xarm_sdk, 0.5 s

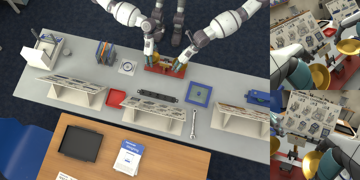R 742 37 124, 3 26 -96, 100 -9 0, 102, tips 21 -2 154, 29 122 155, 6 118 154. L 739 224 147, -6 -20 -98, -95 32 -1, 119, tips 22 14 152, 30 -130 154, 5 -130 154. Base. Camera 1622 269 1933, -32 -15 -94, -28 96 -6
right.set_servo_cartesian([742.2, 37.3, 124.0, 179.9, -15.4, 84.9])
right.set_gripper_position(726)
right.move_thumb(21.4, -2.1, 153.9)
right.move_index(29.3, 122.2, 155.0)
right.move_middle(6.4, 117.6, 154.4)
left.set_servo_cartesian([738.8, 223.5, 147.1, -179.6, -11.9, -108.6])
left.set_gripper_position(850)
left.move_thumb(21.8, 13.6, 151.7)
left.move_index(30.1, -129.8, 153.5)
left.move_middle(5.3, -129.9, 154.5)
base.move(0.0, 0.0, 0.0)

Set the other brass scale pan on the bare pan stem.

right.set_servo_cartesian([742.3, 37.3, 137.2, 179.9, -15.3, 84.9])
right.set_gripper_position(850)
right.move_thumb(21.3, -13.3, 152.4)
right.move_index(29.3, 128.5, 153.9)
right.move_middle(6.4, 130.4, 154.4)
left.set_servo_cartesian([738.7, 223.8, 147.2, -179.6, -11.9, -108.6])
left.move_thumb(22.0, 14.4, 151.7)
left.move_index(30.0, -129.8, 153.7)
left.move_middle(5.4, -130.1, 154.4)
base.move(0.0, -0.1, 0.0)
